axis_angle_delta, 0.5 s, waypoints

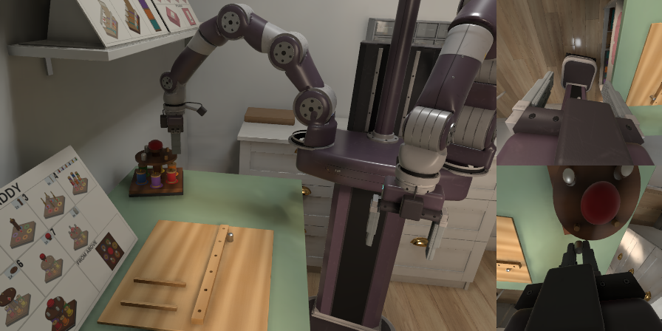R 67 -630 930, 1 1 -100, -84 -54 -1, 16. L 410 55 983, 0 0 -100, 0 -100 0, 94. Base. Camera 1037 -24 1377, -86 -31 -41, -36 93 4

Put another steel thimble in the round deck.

right position: -4.7 -5.8 0.2; rotation: -0.21 0.22 0.95 2.8; gripper: 0.0
left position: 0.0 0.0 0.0; rotation: -0.32 0.95 -0.02 0.1
base: 0.0 0.0 0.0
